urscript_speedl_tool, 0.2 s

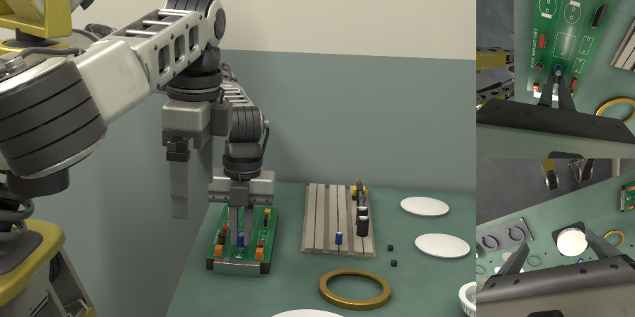R -49 341 850, 0 100 0, 20 0 98, 110. L 16 563 1180, 0 100 0, 99 0 -12, 12. Base. Camera 1411, 1 33 94, 100 -2 0

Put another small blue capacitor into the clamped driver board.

speedl(in_tool([0.000, 0.000, 0.000, 0.00, 0.00, 0.00]), a=5) # right
rq_move(0) # right
speedl(in_tool([0.001, 0.001, 0.021, 0.00, 0.00, 0.00]), a=5) # left
rq_move(255) # left
set_base([0.000, 0.000, 0.00])
